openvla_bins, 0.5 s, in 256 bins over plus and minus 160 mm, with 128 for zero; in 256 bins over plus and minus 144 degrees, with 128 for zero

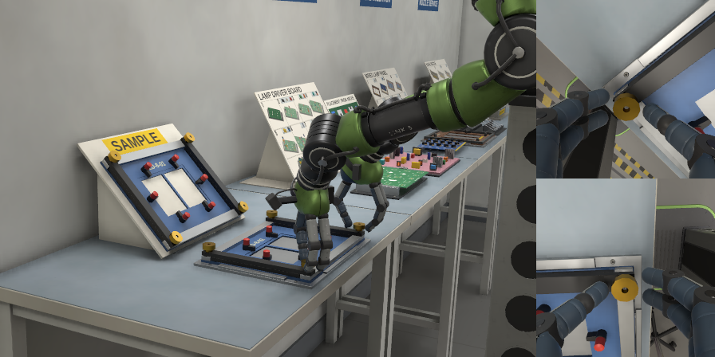R 196 93 1550, -1 97 22, 92 10 -38, 32, tips 0 -25 145, 12 24 147, -12 23 146. L 75 145 1306, -1 98 21, -31 -21 93, 32, tips 0 25 146, 12 -24 147, -12 -24 147. Base. Camera 468, 3 -98 -22

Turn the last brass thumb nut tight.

128 129 128 128 115 125 65 128 128 128 128 128 128 128 128 128 127 129 128 128 115 125 66 128 128 128 128 128 128 128 128 128 128 128 128
